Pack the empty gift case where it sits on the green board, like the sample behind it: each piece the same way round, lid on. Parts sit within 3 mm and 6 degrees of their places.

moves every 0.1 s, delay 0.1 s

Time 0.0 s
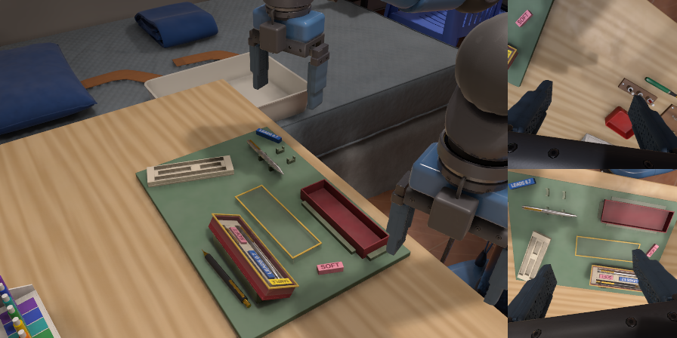C538 R511591415500600500577500436094e583556439 L547598333500600500577500436094e623539357

hold
R500502500 L500502500
R500508500e500509500 L500508500e500509500
R500516500e500518500 L500516500e500518500
R500523500e500522500 L500523500e500522500
R500526500e501521500 L500526500e500521500
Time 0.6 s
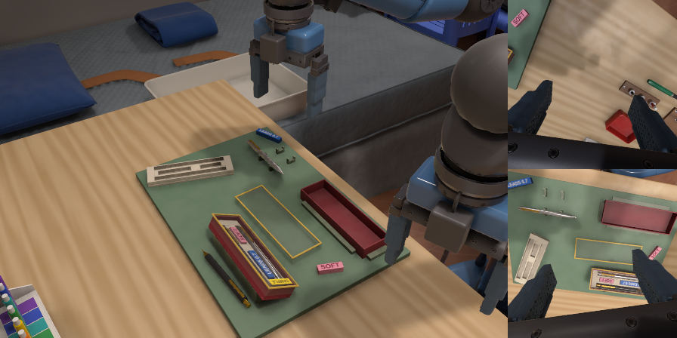C538 R511597415500600500577500436094e583560439 L547603333500600500577500436094e623543357

R500525500e501521500 L500525500e500521500
R500521500e500521500 L500521500e500521500
R500519500e500521500 L500519500e500521500
R501519500e500521500 L500519500e500521500
R501517500e500521500 L500518500e500521500
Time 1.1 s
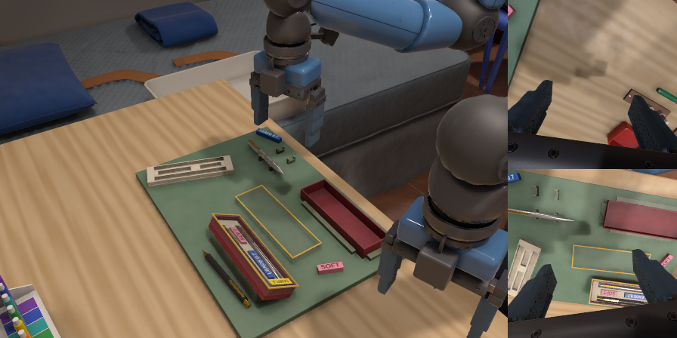C538 R510610415500600500577500436094e584572439 L547616333500600500577500436094e623555357

R500512500e498518499 L500512500e500519500
hold
hold
hold
hold
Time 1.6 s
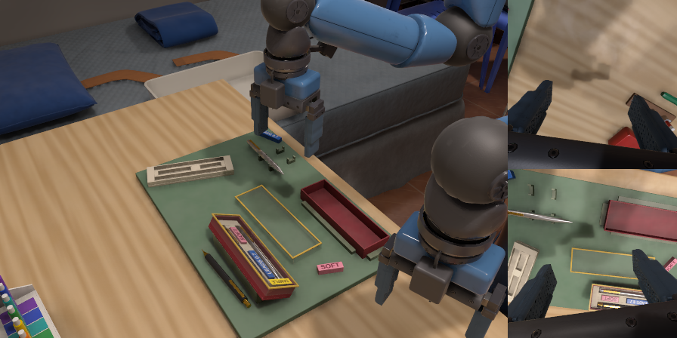C538 R510614415500600500577500436094e583579439 L547620333500600500577500436094e623562357

hold
R497503502500502500500
R491506505500505500460
R480513512500511500460
R470520518500516500460
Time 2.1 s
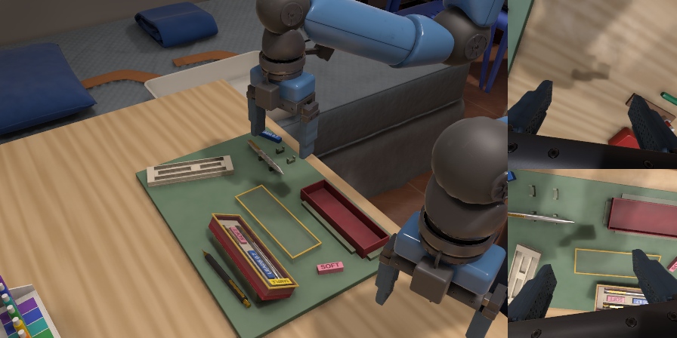C538 R508616417500600500574500432094e582579439 L547620333500600500577500436094e623562357

R464524521500519500500
R462525523500520501460
R462525523500521501460
R463524523500521501465
R464523522501520501500
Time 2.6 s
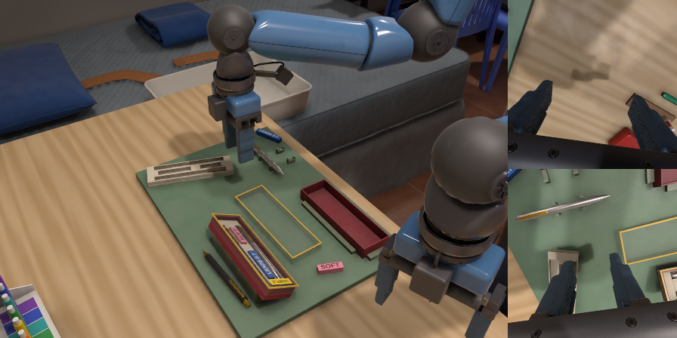C538 R488629429500600499544499410036e569576438 L547620333500600500577500436094e623562357

R466521520501518500500
R476515514500513500500
R487508507500507501500
R495503503500503501500
hold
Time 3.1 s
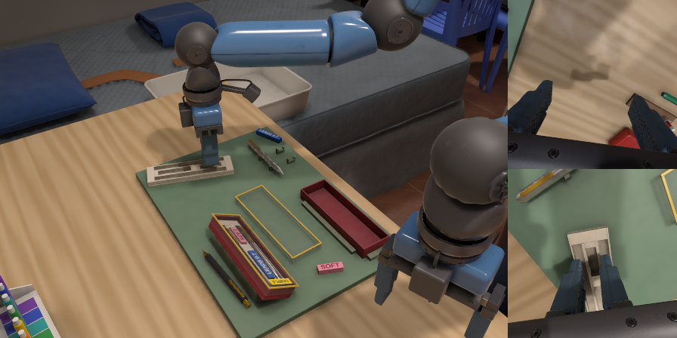C538 R475638437500600500521500402022e555572440 L547621333500600500577500436094e623562357

hold
hold
hold
R500502499
R501505499
